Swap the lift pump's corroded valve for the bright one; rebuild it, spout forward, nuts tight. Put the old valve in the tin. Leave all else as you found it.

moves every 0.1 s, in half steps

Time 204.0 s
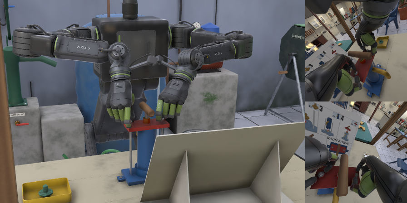C517 R483603530519598506499507400009t518530607i519563607m506545563r489543556l478542551e400547566 L508602538481598494533513594010t517470606i518436609m506455562r490457556l478458551e580555618

R502500504483398493500 L499496503511436503500m500502507r500501504e480504484
R502500504483412493500i500501500e452508524 L501498502514426504500m500502507r500501503l501503504
R502500504486420494500 L504500503516418505500m500500506r500503504l501501505
R502500504486426494500t499500500 L502498504518410504500m500500505r500501503l500500503
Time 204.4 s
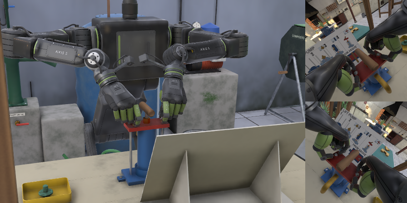C517 R483603530519598507555495417009t519531605i519564607m506545563r489543556l478542551e388549571 L508602538480598493489505599009t517470606i518435608m506457569r490458560l478460554e574555614

R501500502487434493500 L499496503519404506500l500500503
R499502498490446494500t497500501 L497498504520396507500t500501501i500501500r500500502e415488457
R499502498493458495500t498503502i500496501m500499511r501498510l501497509 L497498504522392506500t500496501i500505500m500500501r500500504l501501502e402482457
R501500502494468497500 L497496504523390506500
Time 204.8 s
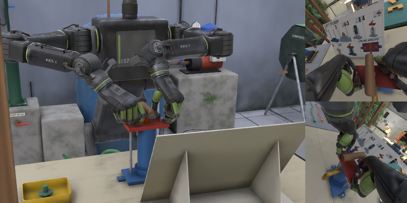C517 R483603530519598507586486451006t518533604i519564608m506544565r490542558l478541552e387552571 L507602539480598493420488559008t517470606i518436608m506457573r490460564l478461558e557552605

R502502504495478498500t499502502i499495500 L497496504521400505500i500505500
Rt499501501i499499499 L498500505515434503500t500498500i500505500l500500501
R504502503499496498500t499498501i500498499 L500498504507472501500i500500499
Rt500501499i501495497m500500498r500500498l500501498 Lt500498500i500500499
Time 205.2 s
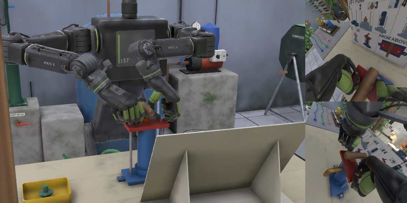C517 R483603530519598507590485460002t518535605i518561608m506544574r490541566l479539560e387553571 L507602539481598493402482511002t517466607i518440608m506457574r490459566l479461560e544553601

Rt501504498i502492496m500500497r500500497l501500497 L500500504498506501500t500498500e503490501
Rt501505498i502492496m500500497 L502500504493534499500t500497499e531488506
R502502504499502498500t500506498m500500497r499500497l501500497 L504498503486564496500t500502499
R504502503500512500500t500506498i501491496m500500497r499500497 L505498502484588495500t501499498i501504499m500500499r500500499l500500499
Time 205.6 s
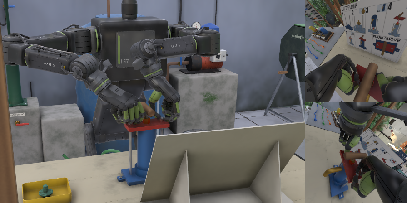C517 R483603530520598507590485459002t518535604i519560607m507544570r490541563l479539557e387554571 L507602539481598493407484534002t517465606i518439608m506457574r490459566l479461560e550551603

R504502503503524501500m500500497l500500497 L504500500481602494500m500500497r500500497l500500498
R501502502506538503500m500500497r500500497l500500498e501476502 L504500500478608494500t500497499l501500497e591504537
R501502502511552503500 L503500501478608494500t500496499i500504499m500500497r500500497
R501502502511562503500m500500497r500501497l500501498 L503498501481592494500m500500497r500500497l501499497
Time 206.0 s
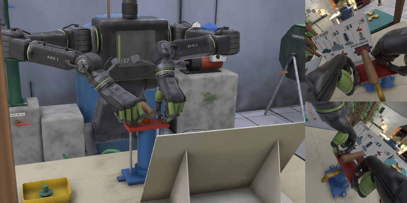C517 R483603530519598507576490436002t518535605i518559607m507544567r490540559l479539554e387549572 L508602539481598494459498591001t518465606i519441607m506457571r490459563l479461557e569552611

R500500500511568503500 L500500500485578497500t500495498i501504498m500500497r500500497e551514532
R500500500513576502500 L500500500486570499500t500494497i501505497m500500497r500500497l500500498
R500498500515590503500t500507497i501492497m500501498r500501498l500501499 L500500500486570499500i501506497m500500497l500499498
R501498502518600504500 L500500500486568496500t500493497i501507496r500499498
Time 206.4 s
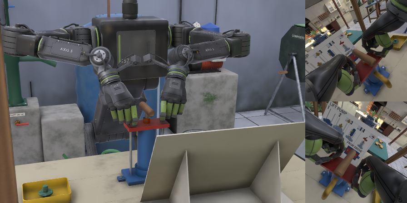C517 R483603530520598507539498408002t518534605i519559607m507544564r490541557l479540552e393546569 L508602538481598493506508599001t518464605i518440608m507457567r490460560l479460555e578555617

R501498502519606506500 L500500500489554497500i501508496m500499498r500499498l500499498
R501498502520610507500e598480470 L500500500492540498500t501492497m500499498r500499498l500499498
R502498504522610506500 L500498500493528499500
R502498504519602506500t500506497i501496498r500501500l500501500 L500498500496520500500t500495498i501506497
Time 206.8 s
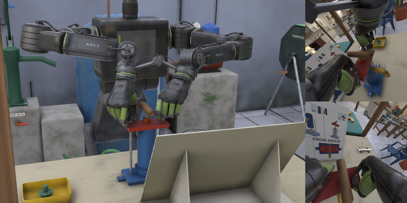C517 R483603530520598506453515413002t518534606i518558608m507545563r490542556l478541551e411543563 L508601538481598493544515589001t518464606i518440608m507456564r490458558l478459552e581558619

R502500504514566504500t500502499i500499499l500501500e563496491 Lt500499499i500502499m500500501l500500501e499500498
R502500504505522502500t501499500i500501500r500499500l500499500 L498500501500504500500t500501500i500499500r500500501l500501501
R502500504497474499500t501496500i499503500r500499500l500499500 Lt500504500i500496500
R499502503489438497500t501494502i499505500 L498500501500496500500t500504501i500495500
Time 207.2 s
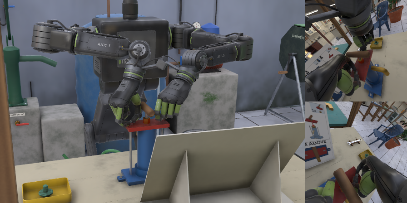C517 R483603530520598506436517425004t518533606i518559607m507545563r490541556l478541551e417542562 L508602538480598493548516586003t518466606i518439608m507456565r490459558l478459553e581558619

R498502501484410495500t500495500 L499498503503486501500
R499500503481396494500t500499500e411514521 L499496503505476502500t500503501m500501504r500500502l500500502
R501500502481390494500i499503501 L499498503507462501500t500502500r500502503l501501503
R501500502481390494500 L500500504510448501500m500500506r500502503l501501504
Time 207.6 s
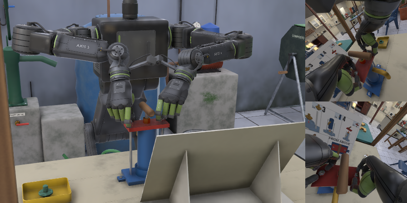C517 R483603530519598506492508401010t518529606i518563607m507545563r490541556l478541551e399545566 L508602538480598493537514592008t518469606i518436608m507456567r491459560l478460554e580555618

R501500502483402493500e429518529 L500498504514434504500m500500505r500502503l501501504e480508484
R502500504486414494500e453504523 L501498502514424506500r500500502l500500502
R502500504486424494500 L501498502516418505500r500500502l500500502
R501502502488430495500i500499500 L502498504518410504500m500500501r500500502
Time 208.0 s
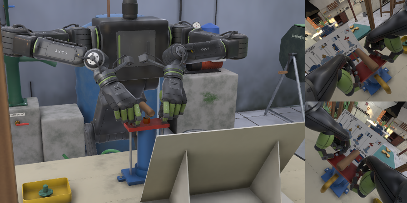C517 R484603530519598506562493422009t519531605i518564608m507545563r490541556l478541551e388547571 L508602538480598494480502598009t518470606i518436608m507457573r491460563l479461558e574556614

R498502501488436495500t499498501 L500496504518404504500
R499502498490448494500t498498501 L499498503521396505500t500501500l500500501e410480455
R498502496493460495500t497503501i501495500m500499511r500499510l501498508 L497498504522390506500t500495500i500505500m500500501r499499501
R500502500496472497500 L497496504522388506500e397490465
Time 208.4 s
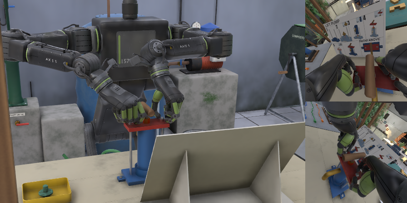C517 R483603530520598506587486452007t519532605i518563608m507544565r490541558l478540553e387551572 L507602539480598492418488557008t518470606i518436608m507457574r490461565l479461559e557553605

R501502502497480499500i500495500l501499507 L498498505521402505500t500496500i500505500e404488474
Rt499501502i499500500 L498496505514440504500t500498500i501505500
Rt499498501i500498499 L500498504505476502500i500500499e469488494
Rt499501499i501495497m500500498r500500498l500501498 L500500504503494501500t500501499i500503498m500500499
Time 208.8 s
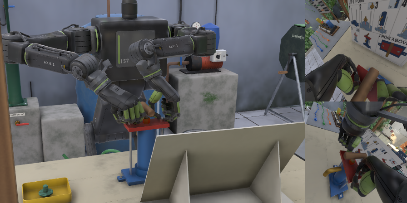C517 R483602530519598506591485460002t519535605i518561608m507544574r490540566l479539560e387552571 L507602539481598493402481511002t518466606i518440608m507457574r490460566l479461560e544551602

Rt500504498i502491496m500500497r500500497l501500497 L499498503t500498498i500505497m500500497r500499498l500500498
Rt500505498m500500497 Lt501495496i502508496r500500497l501500497
R502502504t500507498i501491496m500500497r500500497l501501497 Lt501495497m500500497
Ri501491496m500500497r500500497l501500498 Lt501493497i502509496m500500497r500500497l501499497
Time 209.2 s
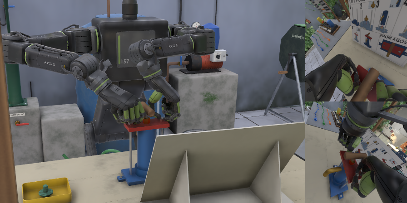C517 R483603530519598506590485460002t518534605i518559608m507544570r490540563l479539556e387553571 L507602539481598493402481510002t517466605i519441607m507457571r490460563l479461557e543550602

Rm500500497l500500498 Lm500500497r500500497
Rm500500497r500500497l500500498 Lm500500497l500500498
L499498503497510499500m500500497r500499497l500500498
Rm500500497r500501497l500501498 L499498503492538498500m500500497l500500498
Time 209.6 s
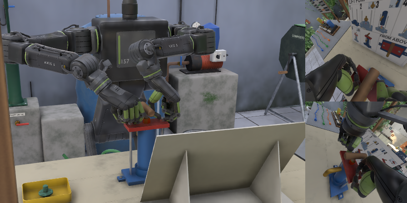C517 R483602530520598506590484460002t518534605i518559608m507544567r490540560l479540554e387553571 L507602539481598493402482513001t517465606i519441608m507457568r490460560l479460554e544550602

R501504502500504500500 L501500502486566496500m500500497r500499497l500499498
R501502502503514501500m500500497r500501498l500501498e500490500 L503500501482590496500
R501504502505526502500 L503500501481606494500m500499498r500499498l500499498
R501504502508540502500t501507497m500501498r499501498l500501499 L502500499478610494500
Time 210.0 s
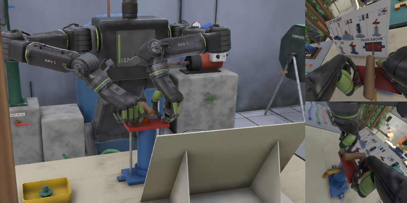C517 R483602530520598506588485454002t518534605i518559608m507544564r490541558l479541552e387550572 L508602539480598493421488560001t517465606i519442608m507457565r490459557l478459553e560549607

R499504503511554503500 L501500502478606494500e585508543
R498502501514564504500 L501500502481590494500t502492496i501509495m500499499r500499499
R498502501514568504500 L500500500486574496500
R498500501514574504500 L498500501486568496500
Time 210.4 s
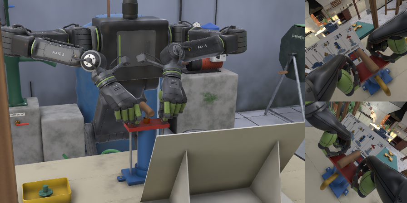C517 R483603530519598507559494419002t519534605i518559608m507545563r490542556l478542551e388547571 L508602538481598493487504599002t518465605i519441608m507455563r490458556l478459551e575551614

R498500501515588503500e548482479 L498500501486570496500
R499500503516602505500 L499500503487566498500
R501498502519610506500 L499500503490554499500t501493498i502510495
R501498502522612506500e600478471 L498500501492542498500e509508504
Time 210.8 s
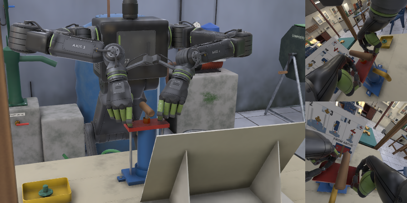C517 R483603530520598506492508401002t519534606i518558608m507545563r490542556l478542551e401543566 L508601538481598493533513593002t518465605i518441608m507455563r490457556l478459551e580555618

R502498504522612506500 L498500501493530499500
R502498504520602507500t500506497i501495498r500501500 L499500503496518500500t501495498i501507496
R502500504512566505500t500502499i500499499r500501500 L499500503498508501500t501498499i500502499
R500500504505522502500t501499500i500501500r500499500 L497500504500504500500t500501500i499498500
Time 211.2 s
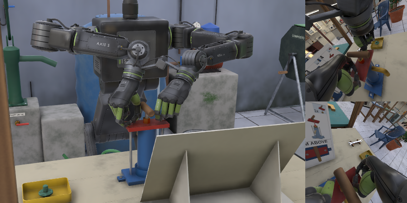C517 R483603530520598506432518429002t518534606i518558608m507545563r490542556l478542551e418541562 L508601538480598493548516586002t518465605i519442609m507455563r490457556l478459551e581556619

R500500504497476499500t501496500i499504500r500499500e488496502 Lt500504500i499496500
R499500503489440497500t501494501i500505500 L499500503502496499500t500506500i500494500
R499500503484412495500i499505501 L501498502503486501500t500503500i500496500
R499500503483396493500t500499500e411514521 L501498502505474502500t500501500i500497499m500501504r500502502l500501502
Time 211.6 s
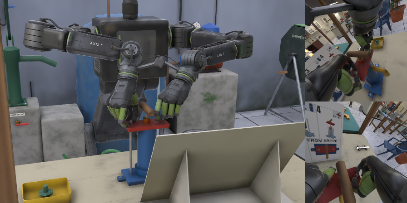C517 R483603530520598506454514412009t519529607i518561607m507545563r490541556l478542551e409542564 L508602538480598493546515587009t518470605i518437609m507455563r490457556l478459551e581555619

R501500502481390494500i499502501 L499498503508460502500t500500501m500502507r500502506l500501503
R501500502481392494500i500502501 L499498503510448501500m500502508r500500505
R501500502483404493500e433520527 L501498502513436502500t500501501m500500506r500501503l501501505e479504482
R501500502485414492500e453506523 L502498504514424504500m500500504r500500502
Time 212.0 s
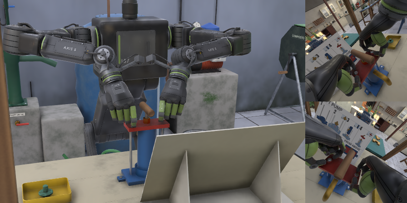C517 R483603530519598507538499408010t519530606i518564608m507545563r490541556l478542551e392545569 L508602538481598494510508599009t518470606i518435608m507457571r490459561l478460555e578553617

R501502502486424494500 L502498504514418506500r500500502l500500503
R501502502488432495500i500499500 L502496504516412505500m500500502r500500502l500500502
R500502500489440497500t499498501 L501496502519408506500r500500502
R499502498491450496500t498498501 L499498503522400506500r500500502e416484459
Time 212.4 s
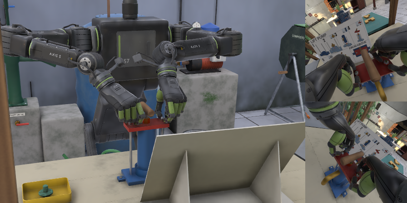C517 R484603530519598506575490435008t521531605i518564608m507545563r490541556l478542551e387547572 L508602539480598493456498590010t518471606i518435608m507457574r490459563l478460558e567553610

R499502498494460497500t496503502i500495500m499499512r500499510l501497508 L497500504523392506500t500495500i500505500r500500503l501500501e404478461
R497502499496472497500 L497498504523390506500
R498504501496480497500t497502502i500495500 L496496505521400505500i500505500
R501504502499490498500t499496501i501495500 L498498505514436504500t500498500i501505500
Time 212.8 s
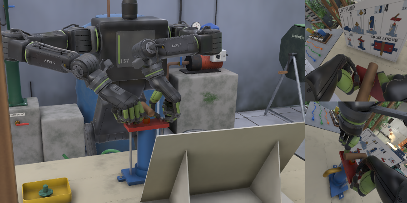C517 R483602530520598506589485458002t519534606i518560608m506543573r490540565l479539558e387551571 L507602539480598493407483532004t518467606i518439608m507457574r490459566l479461559e547551602

Rt499498500i501497498 L500498504505472502500i500501500
Rt499502499i501494496m500500497r500500497l500501498 L502500504503492501500t500499500
Rt500507498i501493495l501500497 L500500504500506500500t500501499i500502499
L501498502494534497500t500498497i501506497m500500498r500500498l500500498
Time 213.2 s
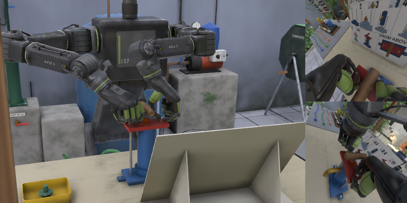C517 R483602530520598506590484460003t519533605i518558608m506544573r490540565l479539558e387551571 L507602539480598493402481511002t518465607i518440608m507457574r490459566l479460559e544551602

R501502502503502501500t500507498i502491496m500500497r500500497l501501497 L503500501488564495500t501495496i502509496m500500497r500500497e555492514
R501502502503512501500m500500497l501500497 L503500501482588496500t501493497m500500497l500500497
R501504502505526502500m500500497r500500497 L503498501479602495500t501492497i501509496m500500497r500500497e590490533
R499504503508542502500m500500497r500500497l500500498e499476503 L501498502478608494500m500500497r500500497l501500498
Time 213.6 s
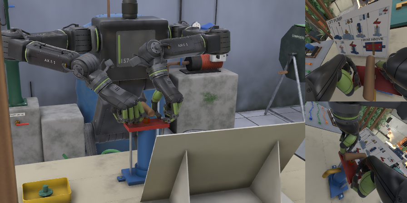C517 R483602530520598506587485453002t519534605i519558608m506544569r490540561l480539554e387550572 L508602538480598493426490567002t517466606i519442608m507456571r490459563l479460557e560550606

R498504501512554505500 L501498502480606493500i501509495m500500497l501499498
R498504501514562504500m501500497r500501497l500501498 L501500502481592494500m500500497r500500497l501499498
R498502501514568504500 L501500502485576497500
R498502501514574504500m500500497r500501498l500501499 L501500502486568496500m500500497r499500497l500500498
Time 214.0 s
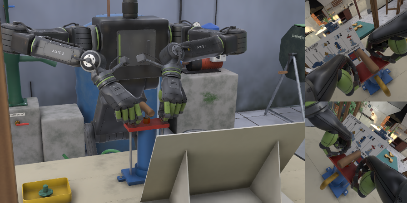C517 R483603530520598506560493420002t519534606i519558608m507544565r490541558l479540552e389545571 L508602538481598493486504599001t518465606i518442609m507456567r491459560l479460554e574552614

R498500501515586503500 L500500500486568496500
R498500501518598504500e564480475 L499500503487566498500m500500497r500499497l499500498
R498500501519608506500m500501499r500501499l500501499 L499500503490556499500
R499498503520612507500e598476472 L499500503492542498500
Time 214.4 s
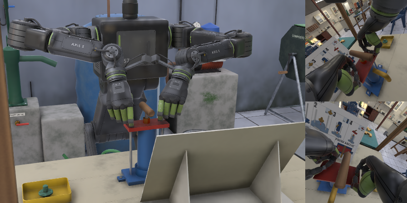C517 R483603530520598506507505400002t519534606i519558608m506544563r490541557l479541552e401541567 L508601538481598493528512595001t517465605i518441609m507456564r490459557l478459552e580555618

R499498503522612506500t501508496 L498498501493530499500i502510494m500499499r499499499l500499499e503508501
R500498504522608506500m500501500r499501499 L498498501496522500500
R502500504514576506500 L498500501497512499500
R503500505506538503500 L499500503
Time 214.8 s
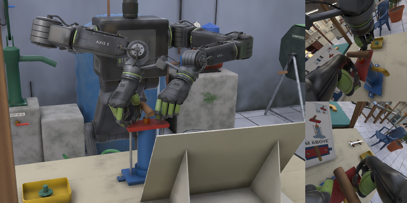C517 R483603530520598506433518428002t519534606i519557608m506545563r490543556l478541551e418538563 L508601538480598493548516586002t517466606i518442609m507455563r490458556l478459551e580556619

hold
R502500504
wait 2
Rt501505497i500496498 Lt501496499i501506497r500499500
R502500504500496500500t500501500i500499500 Lt500499500i500501500r500500499
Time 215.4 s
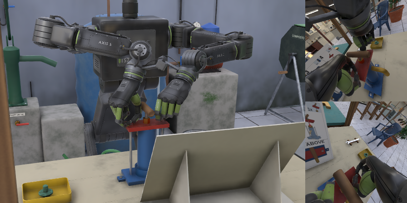C517 R483603530519598506429518432003t519534606i519557608m506545563r490543556l478541551e420539562 L508601538481598493548515586002t517465606i518442609m507455563r490458556l478458551e581556619

R502500504496472497500t500498500i500502500 Lt500502500i500498500r500501500
R501500502491442496500t500495500i500504500 L499500503500498500500t500505501i499496500r500501500
R501500502486414494500t500493502i500507500m500499502r500499502l500499501e428504514 L499500503503488501500t500506501i499493500m500501502r500501502l500500501
R499500503481398494500t499496500i498508501m500499506r500499504l500499503 L501498502504476503500t500503500i499493499m500501506r500501506l501501504
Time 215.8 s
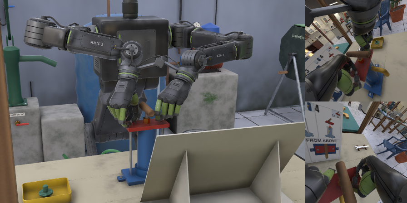C517 R483603530520598506453515413007t519531606i519559607m506545563r490543556l478541551e410539564 L508602538481598493547515587006t517468606i518439609m507455563r490459556l478458551e580556619

R499500503481392494500t499500500i498507501m500498507l500498506 L499498503507462501500t500502500i500497499r500500505l500501503
R501500502481392494500i498505501m500499507r500499506l501499505e415524528 L501498502510450501500m500500506r500500503l501502505
R501500502483404493500m500500506l501500502 L501496502511438503500i500501500m499500506r500500502l500500503e480502484
R501500502485416492500r500499505l501500504e449510523 L504498503514428504500i500501500r500500502
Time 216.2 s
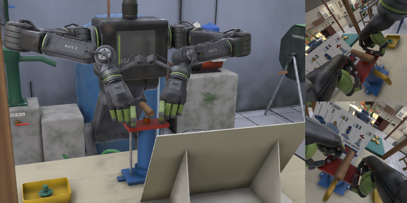C517 R483603530519598507529501404010t518529606i517567608m506543571r490541562l478539556e393543569 L508602538481598493518510598010t517471606i518435608m507457570r490459561l478460556e578555617

R501502502486424494500t499503499i500497499m500500501r500500502l500500502 L502498504514422506500r500500502l500500502
R498502501488432495500t499505499i501494498m500500497r500500499l501500500 L500498504516414505500r500500502
R497502499489438497500t499506498i501492497r500500497l501500497 L499496503519408506500r500500502
R499502498491448496500t499504499m500500497r500500497 L498498501519402506500r500500502l501500501e418484458
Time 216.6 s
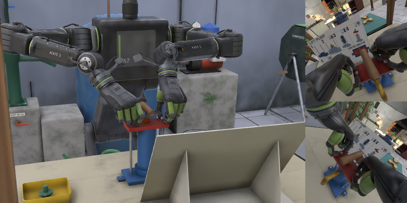C517 R483603530519598506577489437004t518534604i518562606m506543571r490541563l479540557e387546572 L508602539480598493451496587010t517471606i518435608m506457574r490459564l478460558e568554610

R502502499494458497500t499494502i500498502m500500503r500500503l500499503 L499498503522394506500t500496500i500505500r500500502l501501501e405476458
R503500501496470497500t499496502i500501502 L498496505523390506500t500495500
R504502503496478497500t499499501i500498500m500500501r500500501l500500501 L498496505522394506500i501505500
R502502504499488498500t500506499i501493497m500500497r500500497l501500497 L498498505515428503500i501505500
